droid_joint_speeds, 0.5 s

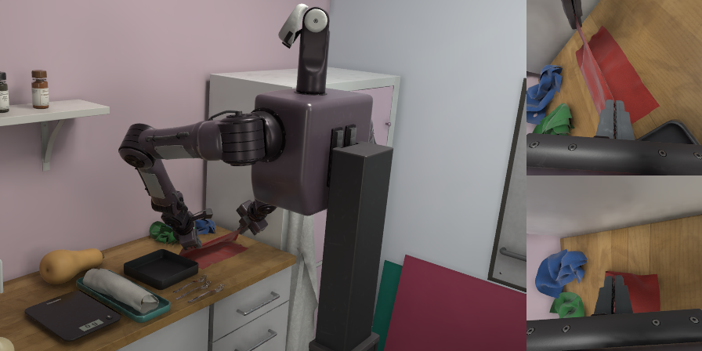R joints 10 54 -49 100 4 -51 -30, 522 -316 946, 65 -22 -73, -75 -7 -65, 2. L joints 80 10 -134 74 1 6 -152, 521 -96 956, 18 -67 -72, -66 46 -59, 2. Torso joints 933. Base. Camera -739 1156 1708, 60 -75 -27, -77 -64 6

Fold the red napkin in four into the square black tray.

[-0.02, -0.03, -0.15, -0.09, 0.25, 0.09, -0.09, 0.97, -0.05, -0.05, -0.08, -0.05, 0.07, -0.01, -0.16, 0.97, 0.000, 0.000, 0.000, 0.000]
